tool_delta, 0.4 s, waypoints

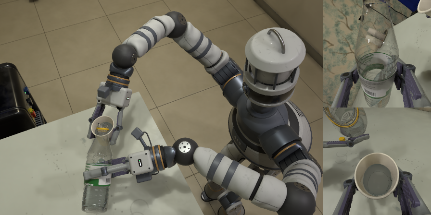R -161 760 440, -26 63 -73, -92 6 38, 52. L -162 715 306, -97 15 -19, 4 88 48, 60. Camera 1923, 0 82 58, 100 -1 0

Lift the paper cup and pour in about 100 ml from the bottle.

R497507501500500500499 L496500461489500468497
